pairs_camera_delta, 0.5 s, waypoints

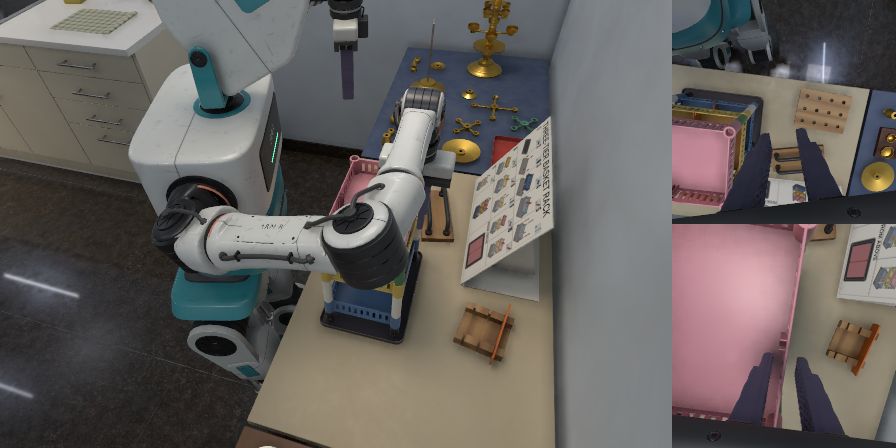R 152 -9 897, 5 69 73, 95 19 -24, 27. L 28 -307 1007, 5 68 73, 3 -73 68, 30. Base. Camera 969, -5 -68 -73

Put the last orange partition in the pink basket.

R: position x=+26 y=-14 z=-33 rotation rx=+2.4 ry=+1.3 rz=+0.6 grip=-4 | L: position x=+0 y=+0 z=+0
